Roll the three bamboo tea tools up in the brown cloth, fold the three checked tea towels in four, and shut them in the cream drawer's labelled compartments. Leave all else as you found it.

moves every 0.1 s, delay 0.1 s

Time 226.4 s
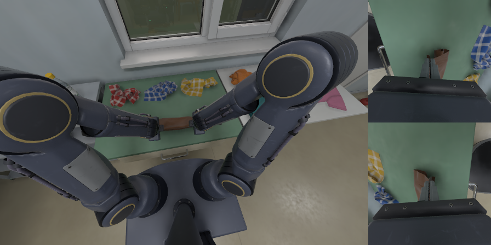C560 R515655337495591542511542410002e544530293 L463654328495591542490458590002e448530274 E490560

R500509497504501500500e488505511 L500510496504499500500e511505511
R500508498503500501500e493506513 L500510498503500500500
R499507499503500501500e496506514 L501509499503500500500
R500507500 L501508501
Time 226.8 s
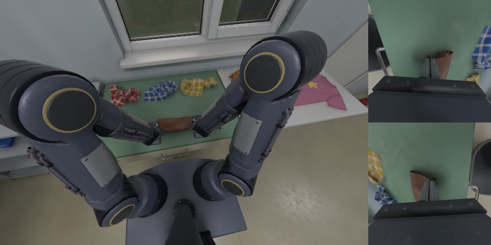C560 R515659336495588547510547412002e539532297 L463658327494589546490454588002e454532278 E490560

R500507501502500500500 L500508501502500500500
R500506501502500500500 L500507502502500500500
R499505501502500500500 L500506502502500500500
R499503500
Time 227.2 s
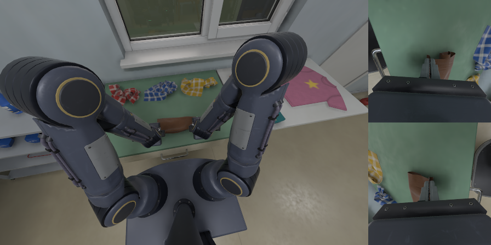C560 R515662337495587549510549414002e537534303 L463662328494587549490451587002e452535285 E490560

R500501500501500501510 L500501499501500500510
R500500499500500501509 L500500499500500500509
R500499499500500500500
L500499499
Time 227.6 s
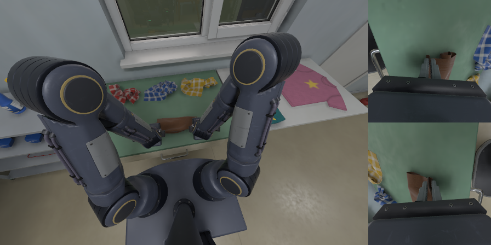C560 R515663337494587549509550414012e537536306 L463663328494587549490451586011e451536288 E490560

R500499499500500500510 L500499499501500500510
L500499499
L500499499
R500499499
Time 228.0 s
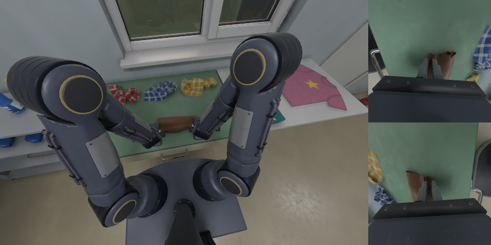C560 R515662337494587549510550414011e537535305 L463662328494587550490450586011e451536288 E490560

L500499499
hold
R500499499500500500503 L500499499500500500504
R500498499 L500499498
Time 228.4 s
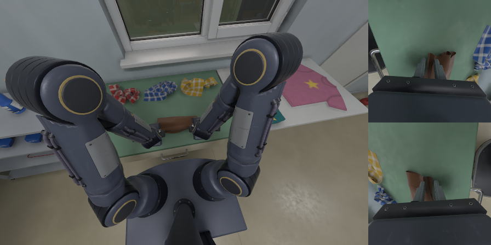C560 R515662337494587549510550414025e537535305 L463662328494587550490450586025e451535287 E490560

R500498498499500500500 L500498497499500500500
R501497496497500499500 L500497496497500500500
R502496494496500499500 L500496494495500500500
R502495491494500499500 L499496491492500500500e518492480
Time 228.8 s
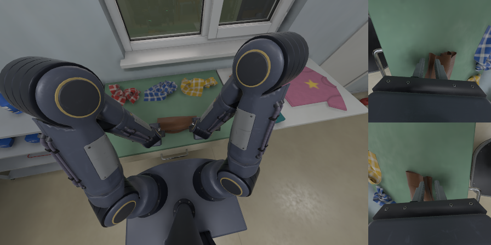C560 R515661336495588547510547412025e537534303 L463661327494588547490453588025e452535285 E490560

R502494491492500499504 L502495491492500499504e529493475
R502494492491500498500e493492477 L506496494493501497500e547498473
R500494493492500499500e494494480 L503495495493501498500e563505468
R498493498494500500500e506496491 L499491496493500500500e559510470
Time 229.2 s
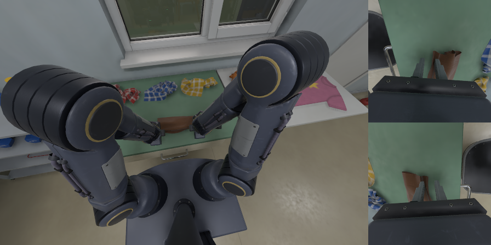C560 R516659333497593536511536408029e537531294 L464660324497593537490463592027e464532276 E490560

R499493499493500500509e523499503 L497490498493499500508e544511478
R502493502492500499500e534502510 L496491502492499500500e529511491
R505492505491500499508e534503510 L494491506492500499509e518509500
R508490510491500499500e531504509 L491490510491500499500e511508508
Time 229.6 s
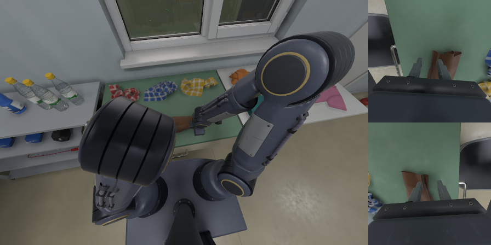C560 R516656333497596526511527404044e544530294 L463656324497597526489474596044e484536266 E490560

R509489513491499499510 L489490513491500499509
R510489515491499499500 L488490515492500499500
R511489517492500499510 L488489517492500499511
R511490517493500499500 L488489517492500499500
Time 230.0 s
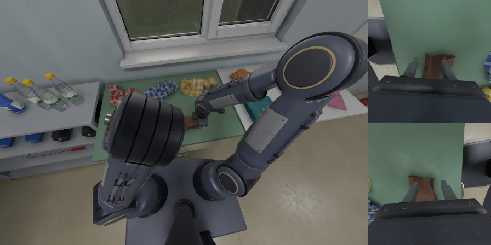C560 R520651340499599513511513401063e556532297 L458652331499599513489487599062e486540272 E490560

R510490517493500500510 L488490516493500500509
R509491516493500500500 L488491514494500500500
R508492513495500499504 L490493512495500499505
R505495508497500499500 L493495508497500499500
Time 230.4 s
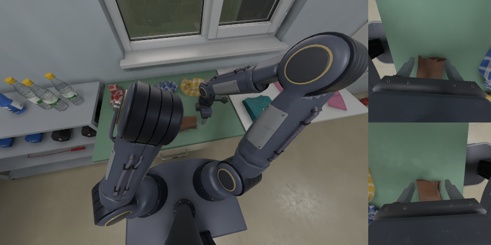C560 R525648347499600502511502401080e559534301 L453648337500600502489498599080e485543280 E490560

R503497504 L496497504498500500500
R501498501499500500500
hold
hold
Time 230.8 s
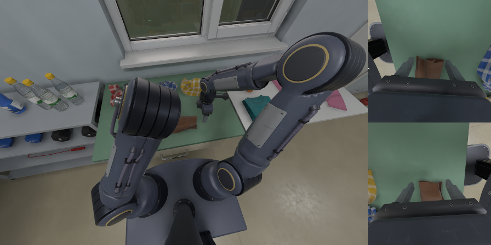C560 R526647349499600500511500401080e560535302 L451647339500600499489501599080e484544284 E490560

hold
hold
hold
hold
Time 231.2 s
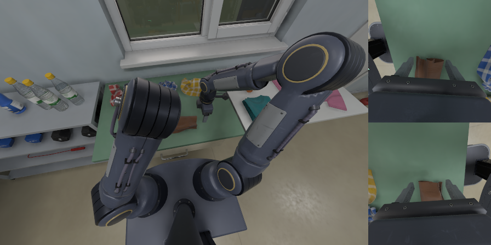C560 R526647349500600500511500401080e560535302 L451647339500600500489500599080e484544284 E490560

L499494499
L498489499
R499499499 L496485499
L495482498
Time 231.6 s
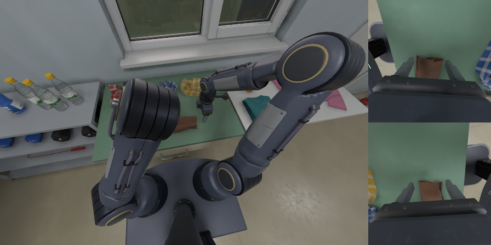C560 R526647349500600500511500401080e560535302 L451644339500600500489500599080e484543282 E490560

L495479498
L495478498
L495479498
L496481498
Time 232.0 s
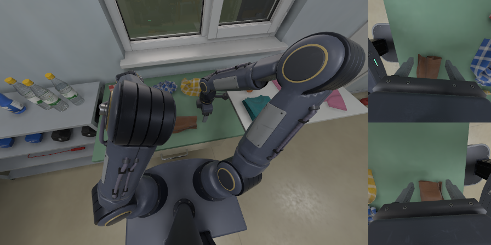C560 R526647349500600500511500401080e559535302 L449635339500600500489500599080e483540278 E490560

L497485498
L497489499
hold
L500498499
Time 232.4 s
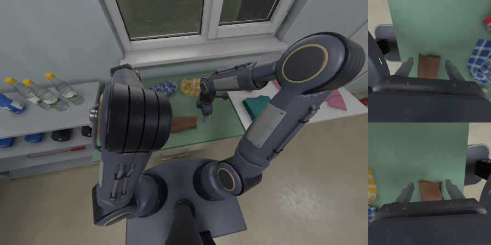C560 R526647349500600500511500401080e560535302 L448629339500600500489500599080e482538276 E490560

hold
hold
hold
hold
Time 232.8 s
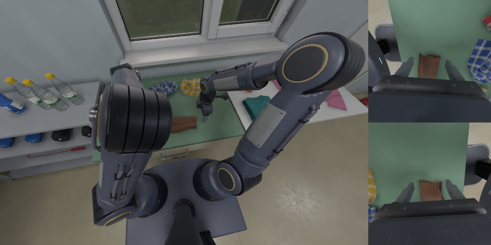C560 R526647349500600500511500401080e559535302 L448629339500600500489500599080e482538275 E490560

L499500499
hold
hold
hold
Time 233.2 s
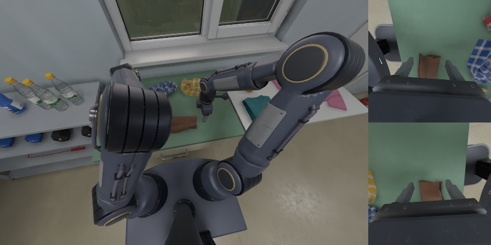C560 R526647349500600500511500401080e560535302 L448629339500600500489500599080e482538276 E490560

L500500499
L501501499500500499500
L502503498499500497500
L504505498499500496500
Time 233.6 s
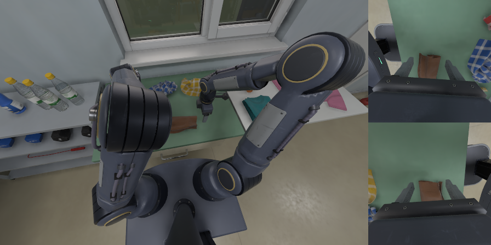C560 R526647349500600500511500401080e559535302 L448630339501600499489501599080e481538276 E490560

L505507498499500494500
L508509497498500492500
L510510497498500490500
L512511497498500489500
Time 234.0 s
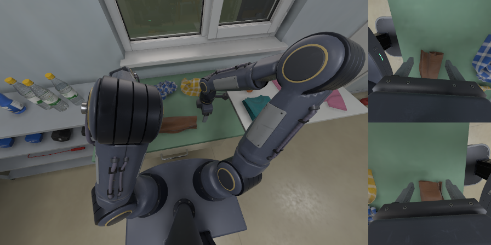C560 R526647349500600500511500401080e560535302 L451633338511599497489505599080e478538278 E490560

L514511498498500487500
L517510498498500485500
L518508498499499483500e475498513
L520506499500498481500e471498512
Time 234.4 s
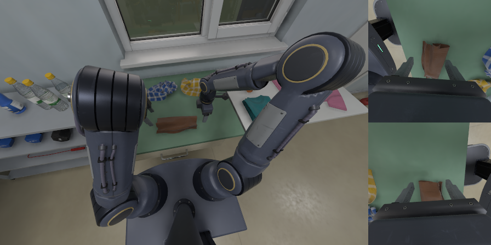C560 R526647349500600500511500401080e560535302 L458638337531595494490510599080e471538284 E490560

L520503501501498480500e470499512
L521499502501498479500e470500512
L522494504503497478500e467500511
L520489507504495477500e466501508
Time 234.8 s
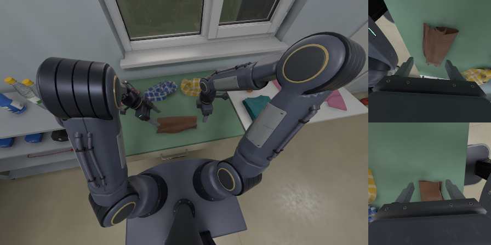C560 R526646349499600500511500401080e560535302 L467639338558581496490511599080e459537289 E490560

L518484510506494476500e464502507
L515478513508493476500e463502504
L512471516509491475500e461502501
L506467518510490476500e462503498
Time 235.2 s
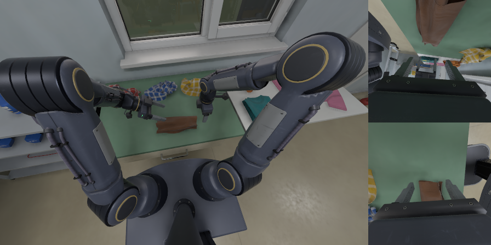C560 R526646349499600500511500401080e560535302 L475631344582556510484506599080e443538291 E490560

L500461521513489477500e462503495
L494456522515487477500e462503491
L490456523516486480500e465503489
L496467525519485490500e472502488
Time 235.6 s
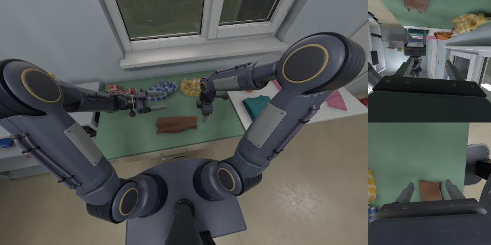C560 R526646349500600500511500401080e560535302 L474614353592521534467495594080e427538288 E490560

L513493521517489506500e487500493
L528517513513494519500e499500499
L533531505510499526500e507499503
L533535499508501529500e511498504
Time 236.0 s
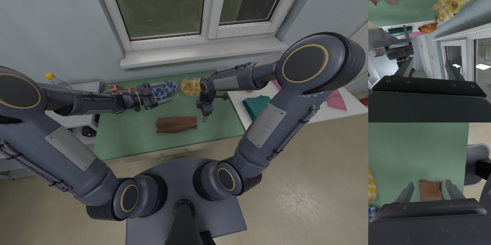C560 R526646349500600500511500401080e560535302 L481614361584522550458469585080e420539285 E490560

L527533496507502529500e512497502
L518528497505500529500e511496500
L508519503502496525500e510496497
L498509509499490521500e508495495
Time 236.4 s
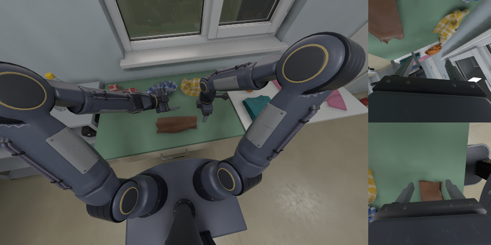C560 R526646349500600500511500401080e560535302 L491627361569551552477447582080e425538286 E490560

L490501512496484516500e507494492
L485494512494480513500
L482490509493478511500
L481488503492478509500
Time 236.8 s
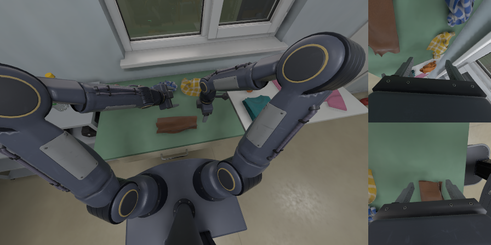C560 R526646349500600500511500401080e560535302 L486627366542567561470447579080e428535283 E490560

L482488496491479508500
L482488490490480508500
L479491485490483509500
L472497480487487512500
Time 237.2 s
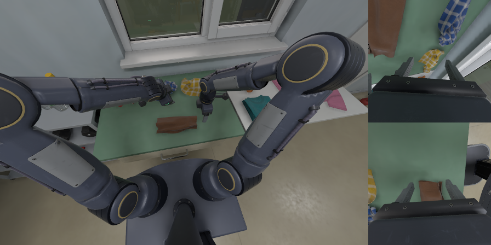C560 R526646349500600500511500401080e560535302 L478622364514579559452453574080e429533278 E490560

L465504477484493514500e498498495
L464509478483501513500e498499497
L467511480484506510500e496500499
L473511482485508507500e495501501
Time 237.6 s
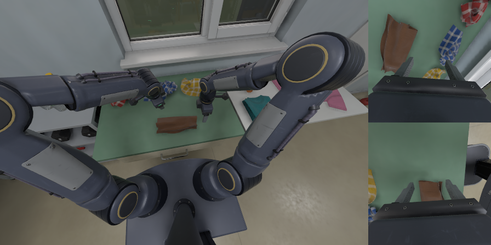C560 R526647349500600500511500401080e560535302 L464624355495591540456462581080e428532275 E490560

L476511483486508505500e496502501
L481509484488509503500e496502501
L483507484489509502500e496501501
L486506485489508501500e497501501
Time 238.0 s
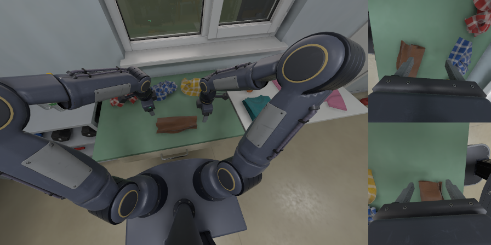C560 R526647349500600500511500401080e560535302 L455628348493597522469477592080e426533275 E490560

L488505487490508500500e497502501
L490504488491508499500e497501501
L492502488493507498500e497500500
L494502489494505498500e498500500
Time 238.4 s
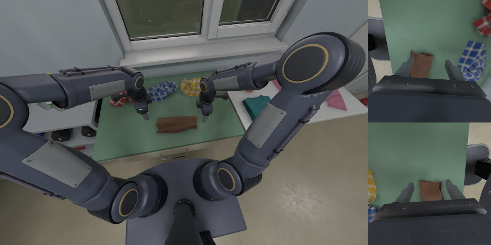C560 R526646349500600500511500401080e560535302 L450631343496600509480490598080e425533275 E490560

L495502491495505498500
L497501493496504499500
L498501494497503499500
L498500496498503499500
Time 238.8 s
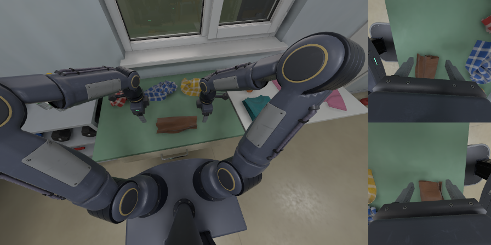C560 R526647349500600500511500401080e560535302 L448631339499600502487498599080e424533275 E490560

L498500497498502499500
hold
hold
R500500499500500500493 L501500499500500500493
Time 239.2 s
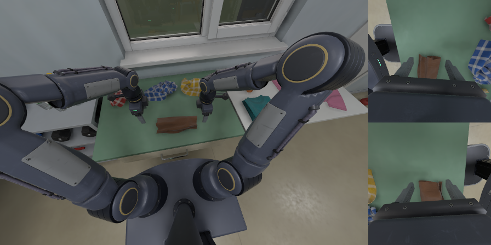C560 R526647349500600500511500401080e560535302 L448632339500600500489500599080e423534275 E490560

R498501497 L503503497
R496502495 L505507496
R494503492500499500500 L507511494500499500500
R493505490 L509514493500499500493
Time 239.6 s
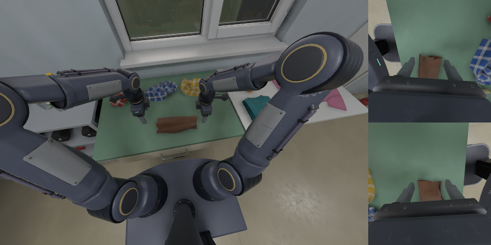C560 R525647348500600500511500401073e559535302 L449634338500600500489500599073e424534276 E490560

R491506489500499500493 L510516493501499500500
R490506488 L511518492501499500493
R490507487500499500493 L512519491500499500500
R490508487 L512520491500499500493
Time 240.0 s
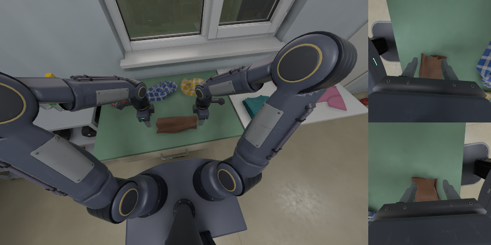C560 R521650343500600500513500401060e557535303 L454642335500600500487500599059e425534279 E490560

R490508487500499500493 L512521491
R490508488 L512520492500499500493
R492509489500499500493 L511520492e512504513
R494509492 L509518493500500500493e512504512
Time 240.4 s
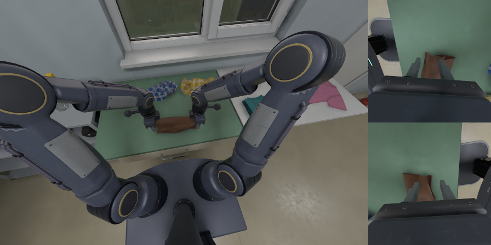C560 R516654338500600500514500401046e554535304 L459651331500600500486500599045e429536285 E490560

R495508493500499500493 L507517495
R496508495 L506515496500499499493
R498509497500500500493 L504514497
R500510499 L503513498500500500500
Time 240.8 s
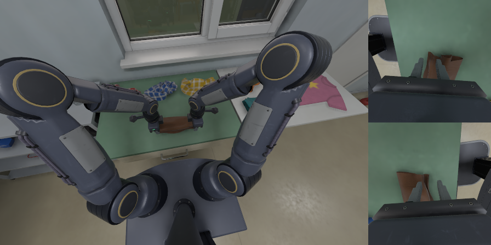C560 R515658336500600500515500401031e551536307 L462658329500600499485501599031e433538290 E490560

R500511499 L502512498
R500512499 L502512498
R500512499 L502511499
R500511500 L502509499501500500500
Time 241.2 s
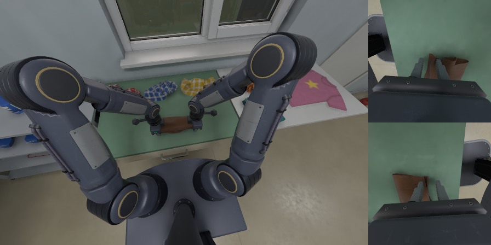C560 R514663336500600500515500401031e548538310 L463664329500600499485501599031e435540294 E490560

R500508499 L501507499
R500504499501500500493 L500504499500500500493
R500502500 L500501500
R500501501 L500501501
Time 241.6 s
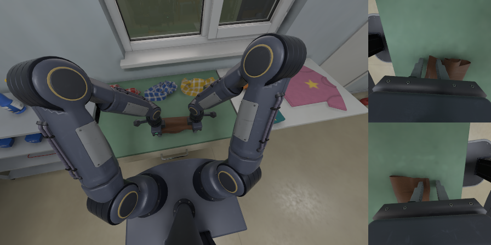C560 R514666336500600500515500401031e546539313 L463666329500600500485500599031e437542296 E490560

R500501502 L500501502
R500501502499500500493 L499501502
R500501502 L499501502500500500493
R500501502500500500493 L499501502
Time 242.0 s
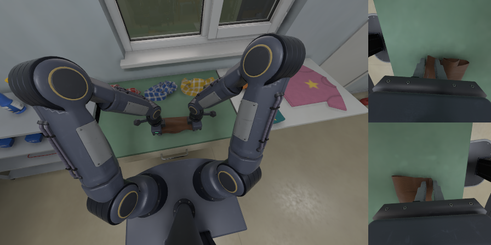C560 R514666337500600500515500401017e546540313 L463666330500600500485500599018e437542297 E490560

R500501502 L500501502500500500493
R500501502500500500497 L500501502
R500501502 L500501501500500500497
R500502502 L499501502
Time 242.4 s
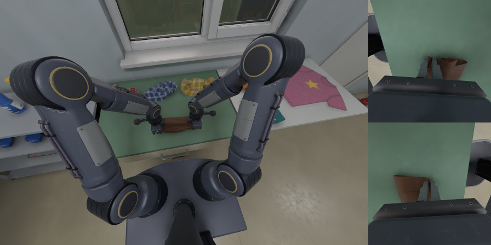C560 R514666338500600500515500401005e546540314 L463666332500600500485500599004e437542297 E490560

hold
hold
hold
R500502500500500500497 L500501500500500500497
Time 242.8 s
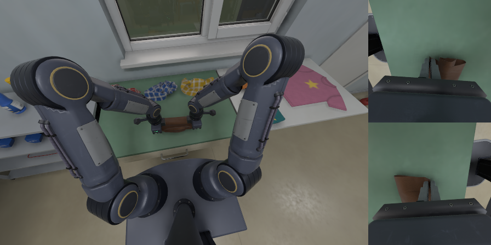C560 R514666339500600500515500401005e546540314 L463666332500600500485500599004e437542298 E490560

hold
hold
hold
hold
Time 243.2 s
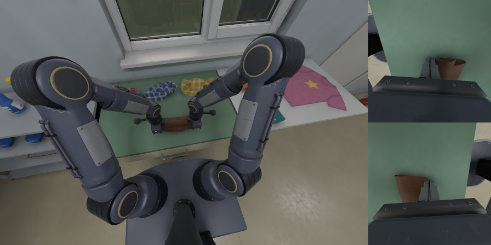C560 R514666339500600500515500401003e546540314 L463666332500600500485500599002e437542298 E490560

L500501499499500500504
R500503500500500500504
hold
hold
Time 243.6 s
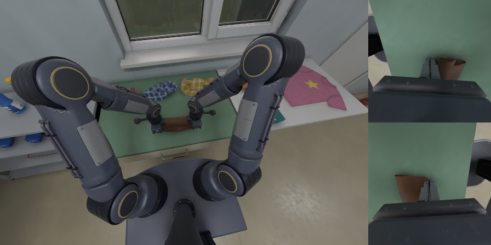C560 R514666339500600500515500401003e546540314 L463666332500600500485500599002e437543298 E490560

hold
hold
hold
hold
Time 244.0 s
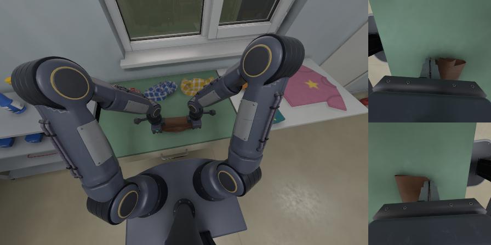C560 R514666339500600500515500401003e546540314 L463666332500600500485500599002e437543298 E490560

hold
R501500499 L500498500
R501497499 L500495500
R501494499500501500500 L500492499
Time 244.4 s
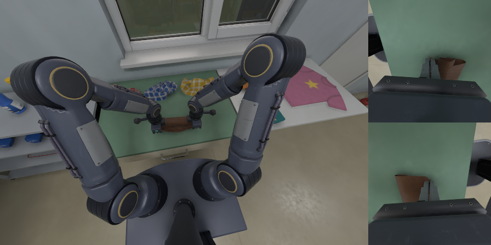C560 R514665339500600500515500401002e546540313 L463666332500600500485500599002e437542298 E490560

R500491499500501500504 L500489499501501500500
R500488500 L500486499
R500487500500501500500 L500485499500501500500
R501487500 L500485500
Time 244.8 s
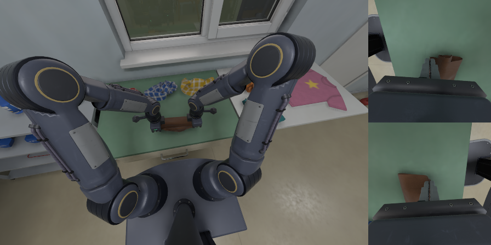C560 R514661339500600500514500401002e548538311 L463661332500600500486500599002e435540294 E490560

R500486501 L499486501
R500485502 L500484502
R499484503 L500482503
R499482505 L499480505
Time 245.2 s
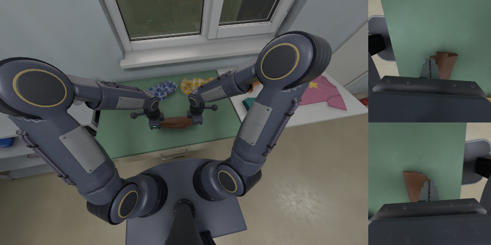C560 R514655340500600500513500401002e551536307 L463654333500600500487500599002e433538290 E490560

R499481507 L498478508
R499481510 L498478510
R499482511 L499480512
R499486511 L499484513
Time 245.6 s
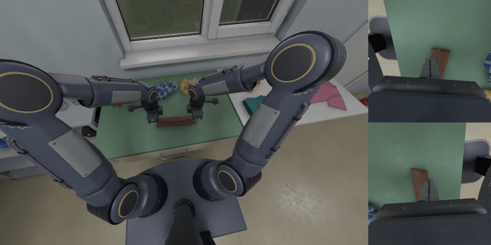C560 R514647344500600500513500401002e554535304 L462645337500600500487500599002e431536286 E490560

R498489512 L498487514
R498493513499500500500 L498491515499500500500
R498495515498500500500 L498494517498500500500
R498496517496500499500 L498496520496500499500
